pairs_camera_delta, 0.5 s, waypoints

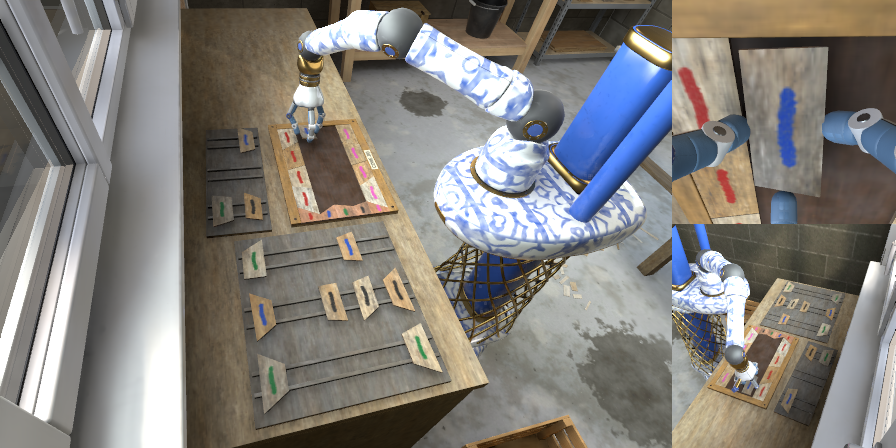R -89 -285 1224, -9 79 60, 96 23 -16, 55, tips 0 -31 147, 30 17 146, -35 21 146. Base. Camera 781, 10 -65 -76

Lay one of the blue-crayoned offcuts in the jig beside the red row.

position x=-5 y=+8 z=+6 rotation rx=-0.1 ry=-0.3 rz=-0.4 grip=-4 thumb thumb_x=+0 thumb_y=+2 thumb_z=-1 index index_x=-2 index_y=-3 index_z=-1 middle middle_x=+0 middle_y=+0 middle_z=+0 | base forward=+0 left=+0 turn_left=+0.0
